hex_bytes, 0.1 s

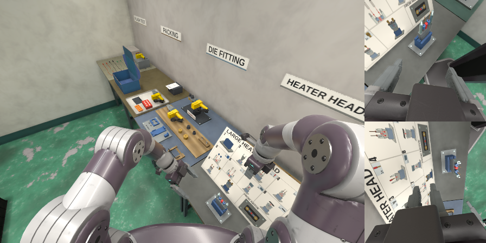R 276 562 296, 1 100 2, -81 2 -58, 22. L 36 672 292, 63 72 -30, -43 0 -90, 94. Base. Camera 824, 0 69 73, 100 0 0

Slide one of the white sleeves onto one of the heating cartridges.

82A6FC7788497E17F4C0C800800800800800800000800800800
